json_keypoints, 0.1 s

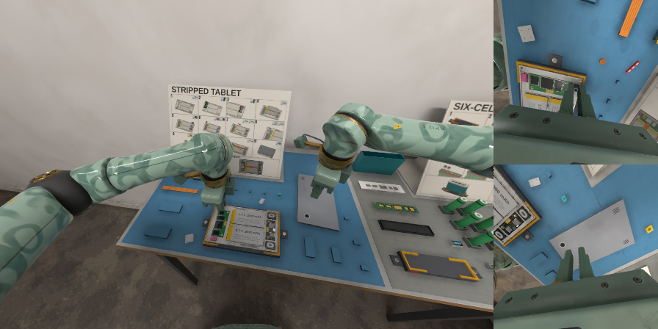R 458 -196 909, 1 0 -100, 87 -49 1, 12. L 448 75 857, 0 0 -100, 99 -15 0, 9. Base. Head 0 45. Camera 184 0 1291, 71 0 -71, 0 -100 0
{"right": {"points": [456.6, -196.6, 1028.9, 443.6, -188.6, 908.8, 471.6, -204.2, 909.0]}, "left": {"points": [448.1, 75.2, 976.6, 462.1, 73.3, 856.6, 433.4, 77.6, 856.7]}, "base": [0.0, 0.0, 0.000], "head": [-0.002, 0.785]}

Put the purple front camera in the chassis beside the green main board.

{"right": {"points": [456.6, -196.7, 1028.9, 443.6, -188.7, 908.8, 471.6, -204.3, 909.0]}, "left": {"points": [447.6, 75.7, 973.4, 460.7, 74.0, 853.3, 434.4, 77.9, 853.4]}, "base": [0.1, 0.1, 0.000], "head": [-0.004, 0.785]}
